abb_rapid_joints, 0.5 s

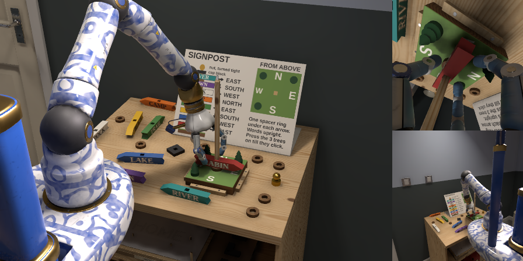R joints -10 49 -29 106 8 30 -17, 485 -172 828, -7 -30 -95, 100 -2 -7, 55, tips 0 -36 146, 30 18 146, -30 18 146. Torso joints 558. Base. Camera -708 -616 1666, 80 32 -51, 37 -93 -2
MoveAbsJ [-10.2,49.2,-29.3,105.8,8.1,30.3,-16.6], vmax, fine, tool0;
g_MoveTo 55.1;
Set_thumb [0.0,-36.4,146.3];
Set_index [30.1,18.4,146.3];
Set_middle [-29.9,18.1,146.5];
Set_torso [558.2];
Set_base [0.0,0.0,0.0];

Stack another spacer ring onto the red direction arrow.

MoveAbsJ [-8.9,46.2,-26.4,95.4,13.2,43.0,-12.9], vmax, fine, tool0;
g_MoveTo 56.3;
Set_thumb [0.0,-36.9,146.5];
Set_index [31.2,18.4,146.4];
Set_middle [-31.2,17.7,146.2];
Set_base [-0.1,0.1,0.0];
